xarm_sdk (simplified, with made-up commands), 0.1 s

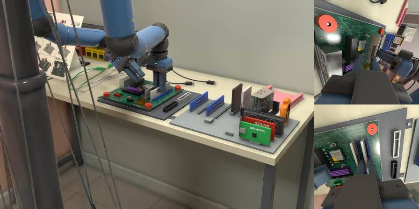R 437 -124 874, 0 0 -100, 0 -100 0, 15. L 446 -12 892, 0 -78 -62, 0 -62 78, 26. Base. Camera -798 -1001 1489, 74 53 -42, 58 -82 -3
right.set_servo_cartesian([437.1, -124.4, 874.3, -179.9, -0.2, -0.1])
right.set_gripper_position(132)
left.set_servo_cartesian([446.2, -12.2, 891.6, 128.4, 0.1, 0.0])
left.set_gripper_position(239)
base.move(0.0, 0.0, 0.0)

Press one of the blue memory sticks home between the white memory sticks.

right.set_servo_cartesian([438.2, -124.8, 882.0, -179.9, -0.2, -0.1])
left.set_servo_cartesian([446.3, -12.3, 891.4, 128.4, 0.1, 0.0])
base.move(0.2, 0.0, 0.0)
